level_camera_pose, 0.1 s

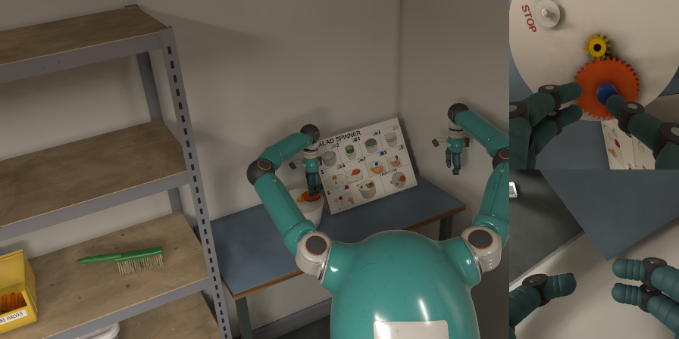R 644 1000 1660, 0 100 0, 15 0 99, 28, tips 0 -23 130, 12 23 131, -12 22 130. L 106 1023 1658, -3 100 -1, -16 1 99, 21, tips 0 20 146, 12 -19 147, -12 -18 147. Base. Camera 1170, -5 48 88, 99 11 0
R661750665500600500515500599028t500500500i500500500m500500500 L526756665497600499484501599021t500500500i500500500m500500500 B500500500

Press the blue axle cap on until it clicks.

R661750665500600500515500599029m500499500 L527758663497600499484500599021
